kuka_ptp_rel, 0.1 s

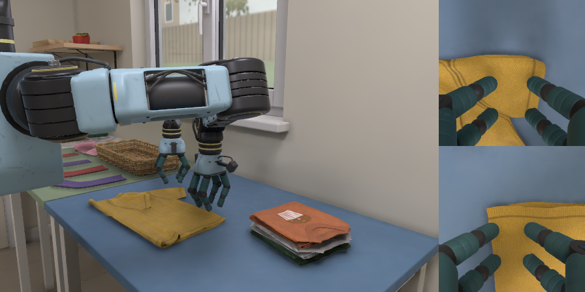R joints 96 33 -110 97 -86 73 62, 478 -119 56, -1 0 -100, -100 0 1, 23, tips 18 -20 131, 19 20 131, -19 19 131, -19 -20 131. L joints 91 27 -104 78 -86 77 22, 539 124 57, -1 0 -100, 88 -48 -1, 28, tips 19 22 131, 19 -22 131, -19 -22 131, -19 22 131. Torso joints 638. Base. Camera -124 -758 392, 69 69 -21, 71 -70 1

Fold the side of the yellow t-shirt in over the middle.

R: PTP_REL {A1 -0.43, A2 -0.43, A3 -0.06, A4 -0.82, A5 -0.12, A6 -0.25, A7 -0.32}
R: GRIP(23.7)
L: PTP_REL {A1 -0.47, A2 -0.59, A3 0.04, A4 -1.17, A5 -0.02, A6 -0.28, A7 -1.00}
